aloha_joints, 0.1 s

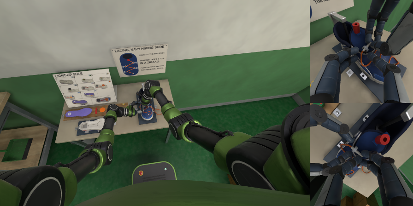R joints -17 28 54 30 -91 49, 606 -8 123, 26 4 -96, 76 -63 18, 0, tips 0 -7 144, 12 8 146, -12 2 145. L joints 0 15 51 65 -79 -8, 604 39 112, 63 -61 -49, -74 -66 -13, 21, tips 0 24 148, 12 -15 147, -12 -15 147. Torso joints 834. Base. Head -8 60. Camera 102 -6 1003, 49 -7 -87, -14 -99 0
[-0.002, 0.267, 0.887, 1.133, -1.375, -0.136, 0.17, 0.000, 0.024, 0.148, 0.012, -0.015, 0.147, -0.012, -0.015, 0.147, -0.297, 0.484, 0.935, 0.521, -1.581, 0.862, 0.00, 0.000, -0.007, 0.144, 0.012, 0.008, 0.146, -0.012, 0.002, 0.145, 0.834, 0.000, 0.000, 0.000, -0.137, 1.047]

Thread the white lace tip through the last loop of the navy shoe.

[0.011, 0.246, 0.929, 1.127, -1.395, -0.121, 0.15, 0.000, 0.019, 0.147, 0.012, -0.014, 0.147, -0.012, -0.015, 0.146, -0.280, 0.449, 0.996, 0.508, -1.589, 0.860, 0.00, 0.000, -0.001, 0.142, 0.012, 0.001, 0.144, -0.012, 0.000, 0.143, 0.834, 0.000, 0.000, 0.000, -0.137, 1.047]
